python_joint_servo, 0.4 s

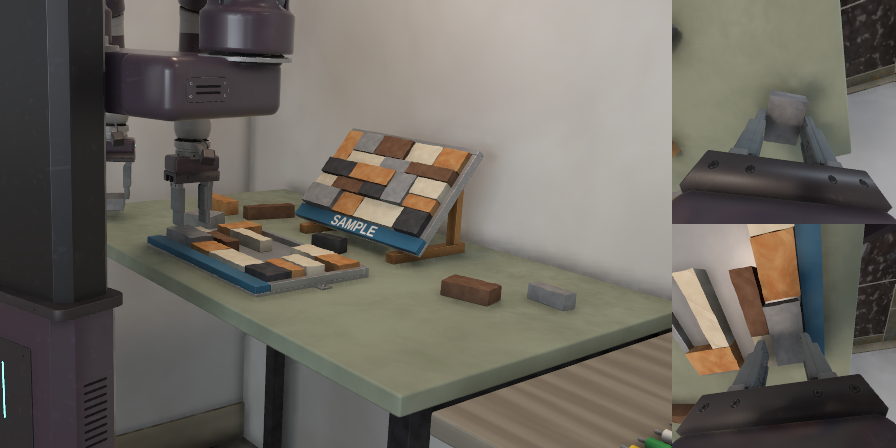R joints -54 75 3 84 0 18 -20, 318 169 62, 0 0 -100, -96 27 0, 46. L joints 42 64 30 63 0 24 4, 391 484 56, 0 0 -100, -72 70 0, 48. Torso joints 905. Base. Camera -817 -956 413, 80 55 -22, 58 -82 5
right.servo_j([-0.947, 1.301, 0.048, 1.464, -0.002, 0.318, -0.349])
right.gripper.move(0.046)
left.servo_j([0.726, 1.111, 0.517, 1.097, -0.001, 0.416, 0.076])
left.gripper.move(0.048)
torso.move(0.905)
base.move(0.000, 0.000, 0.000)

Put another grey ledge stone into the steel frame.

right.servo_j([-0.712, 1.128, 0.160, 1.718, 0.023, 0.135, -0.599])
right.gripper.move(0.045)
left.servo_j([0.521, 0.849, 0.632, 1.350, -0.006, 0.316, 0.387])
left.gripper.move(0.035)
